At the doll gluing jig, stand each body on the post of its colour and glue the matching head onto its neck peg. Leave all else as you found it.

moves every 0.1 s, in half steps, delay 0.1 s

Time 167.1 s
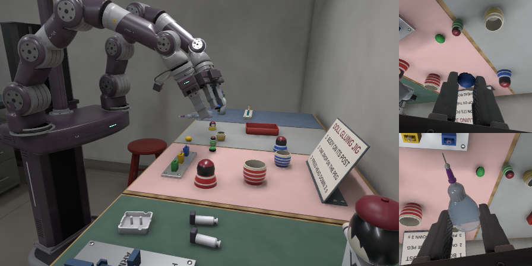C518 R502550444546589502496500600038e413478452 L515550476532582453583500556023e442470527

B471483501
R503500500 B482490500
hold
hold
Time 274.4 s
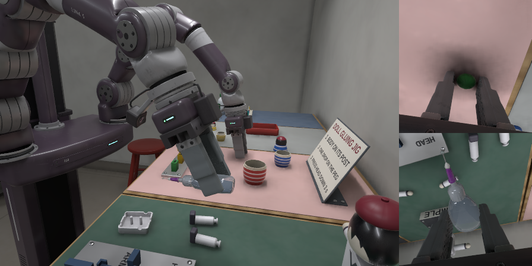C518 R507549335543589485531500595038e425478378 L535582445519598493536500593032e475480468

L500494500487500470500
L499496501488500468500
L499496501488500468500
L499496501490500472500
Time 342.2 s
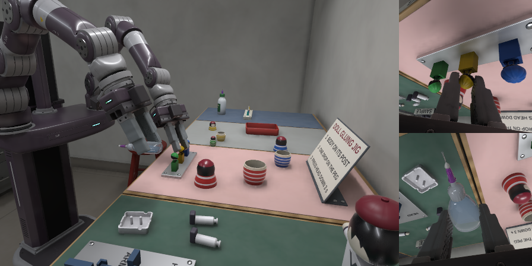C518 R475552379544588483536500593038e394481426 L489572427534582454580500560020e430485497

hold
hold
hold
L500496503
hold
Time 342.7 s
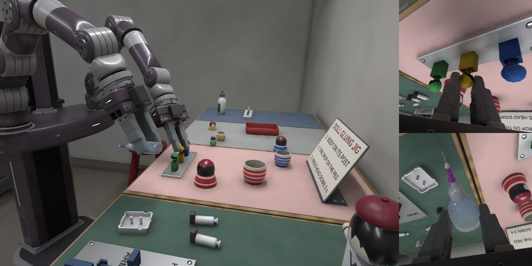C518 R475552379544588483536500593038e394481426 L489572427534582454580500560018e430485497

L499494501
hold
hold
hold
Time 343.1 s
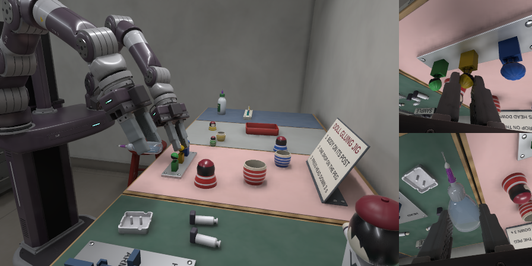C518 R475552379544588483536500593038e394481426 L489571427534582454580500560018e430485498

L499500501
L499502501499500499516
hold
L499498501500500500500
hold
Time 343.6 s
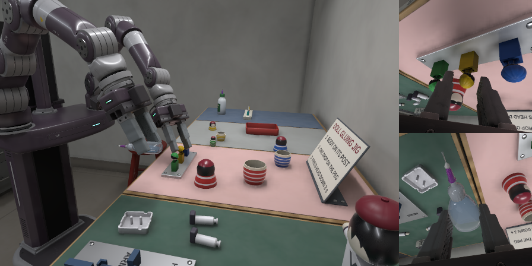C518 R475552379544588483536500593038e394481426 L489572427535582454580500560034e430485497

hold
hold
L500490503
L500480503
L497470503
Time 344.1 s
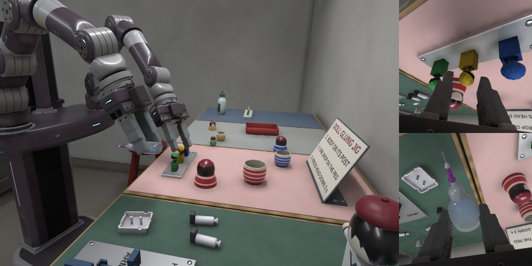C518 R475552379544588483536500593038e394481426 L489570427535582454580500560034e430485498

R499498504 L497464503
R504498517500496500500 L499464504
R512498532499494501500 L503466508500498500500
R518498549499490501500 L510466522500494500500
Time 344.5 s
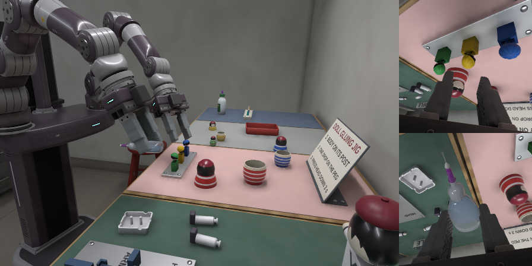C518 R476552382544588484534500594038e394481427 L489563428535582454580500560034e428482500

R523498561500488500500 L518464540501490501500
R528498573501486499500 L526470567503486503500
R532498585501482499500 L535480587503480503500
R533498589500482500500 L537486597503476503500
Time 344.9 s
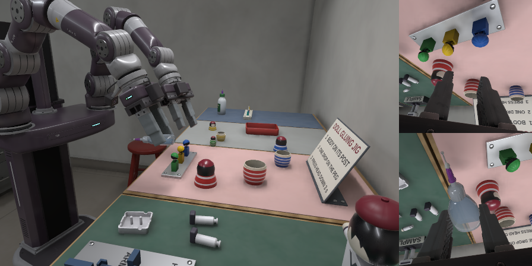C518 R481552396545588488525500597038e396480432 L494557439538583458574500567034e427478505

R533500586500482500500 L532486599503476503500
R533502586501482499500 L525486589503478503500
R532504585501482499500 L518488575503480503500
R528506573500484500500 L513490557501486501500
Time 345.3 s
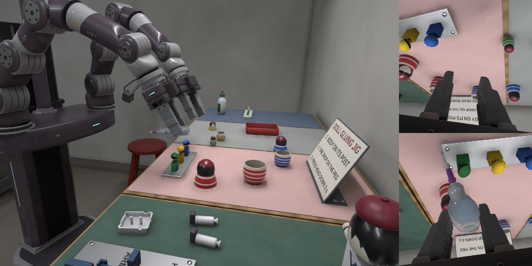C518 R489553415547588494511500599038e399481439 L501554459542584466562501579034e427473514

R522510560500488500500 L507494541501490501500
R515510543501490499500 L503496521
R509510529
R504506514
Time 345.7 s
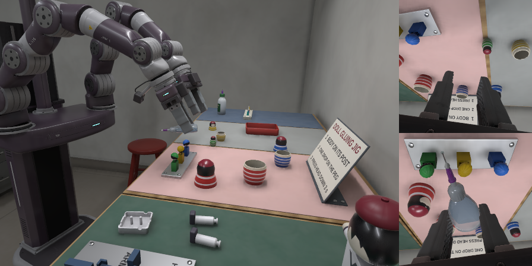C518 R494555426547588499503500600038e403483443 L502553466544585469557501582034e426471518

R500500506500498500500
hold
hold
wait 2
R497498497
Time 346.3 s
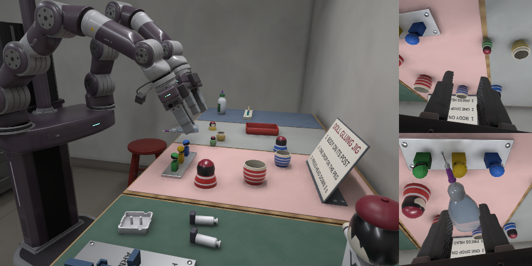C518 R494556428547588499502500600038e404483444 L502553466544585469557501582034e426471518

hold
hold
R497498500
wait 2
B504500505
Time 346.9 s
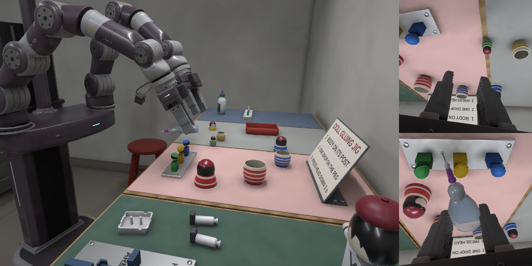C518 R494556427547588499502500600038e403483444 L502553466544585469557501582034e426471518

B514502518
B528505535
B539507550
B546509558
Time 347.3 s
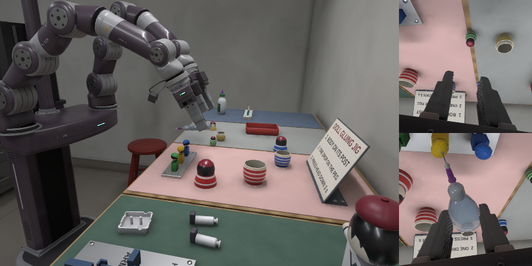C518 R507556435547588503494500600038e413483444 L512552474546584473550500586034e431471519

B546509559
L497498503 B541508553
B531505540
B517503522
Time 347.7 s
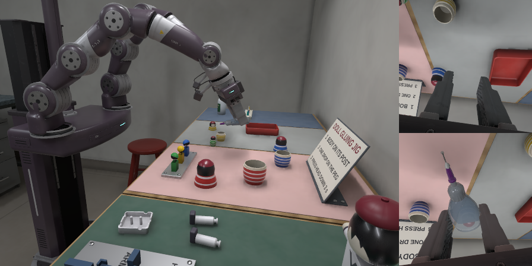C518 R537557457545588511477500597038e442483450 L536554496549585481535501594034e447471527

hold
hold
hold
hold
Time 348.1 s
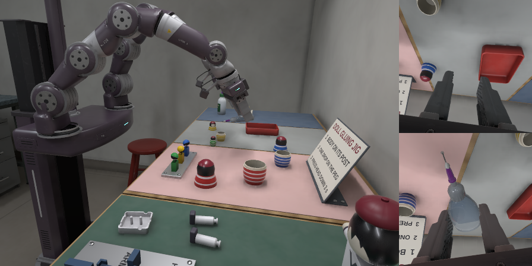C518 R539555460546588512475500597038e448483452 L537552500550584482533501594034e450471529

hold
hold
hold
hold
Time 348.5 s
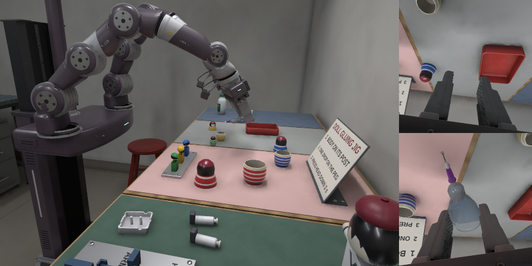C518 R540556460545588512475500597038e448483452 L538553499550585482533501594034e450471529

hold
hold
R504516501
R509534502
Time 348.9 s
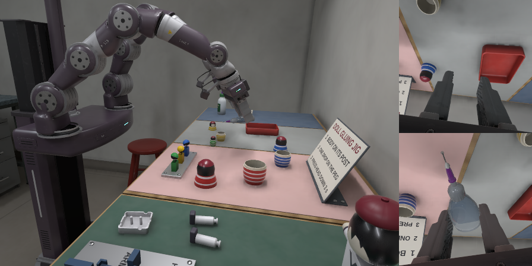C518 R540556460546588512475500597038e448483452 L538553499550585482533501594034e450471529

R513552504
R514564505
R514562505
R512554505
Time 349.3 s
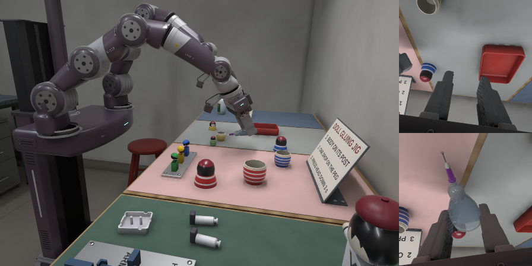C518 R543569461545588512475500597038e453489452 L538553499550585482533501594034e450471529

R506544503
R500534500
R497524500
R497514500
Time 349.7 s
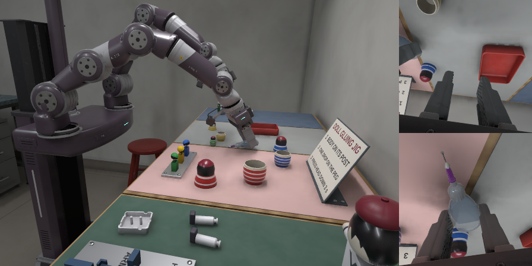C518 R545579461545588512475500597038e457495453 L538553499550585482533501594034e450471529

R499504499
hold
hold
hold
R499498501500500500519
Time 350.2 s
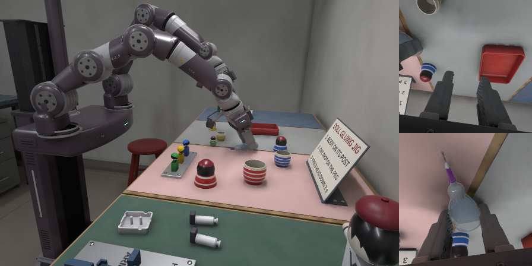C518 R545580461545588512475500597038e458496453 L538553499550585482533501594034e450471529

hold
hold
hold
R496492499
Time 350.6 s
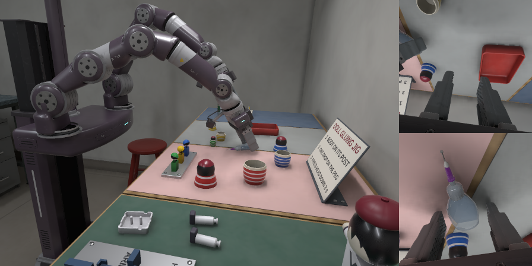C518 R545580461545588512475500597057e458496453 L538553499550585482533501594034e450471529

R496482499
R493468499
R490456499
R479448497501504499500
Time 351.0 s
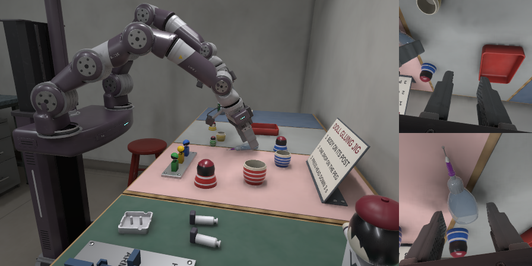C518 R544577461546588512475500597057e456494453 L538553499550585482533501594034e450471529

R461442495500510497500
R446440495501514496500
R437442495501516496500
R437448495501514496500
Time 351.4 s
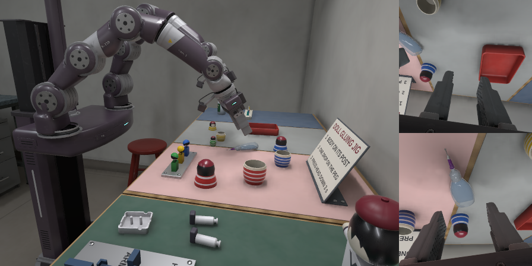C518 R537565460549587509482500598057e447483453 L538553499550585482533501594034e450471529

R445454496501512496500
R457464497500510497500
R469474499499508499500
R480484498500506500500
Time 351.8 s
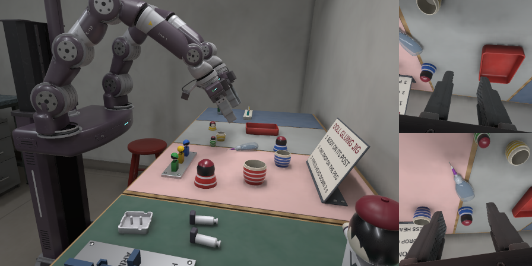C518 R525555459553585505491500600057e434472453 L537553499550585482533501594034e450471529

hold
hold
hold
hold
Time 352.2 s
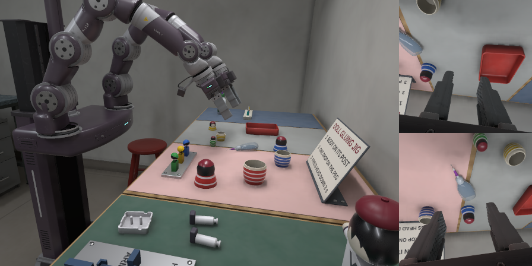C518 R523553459553585503494500600057e432471453 L538553499550585482533501594034e450471529

hold
hold
hold
hold
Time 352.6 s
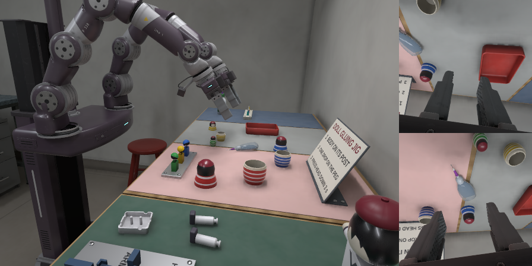C518 R523553459553585503494500600057e432471453 L538553499550585482533501594034e450471529

hold
hold
hold
hold
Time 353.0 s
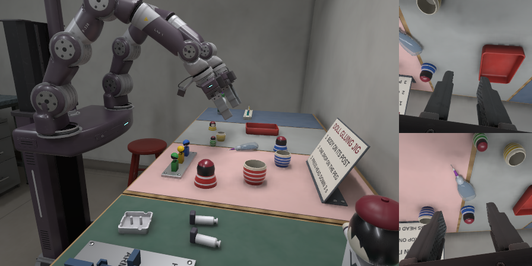C518 R523553459553585503494500600057e432471453 L538553499550585482533501594034e450471529

done
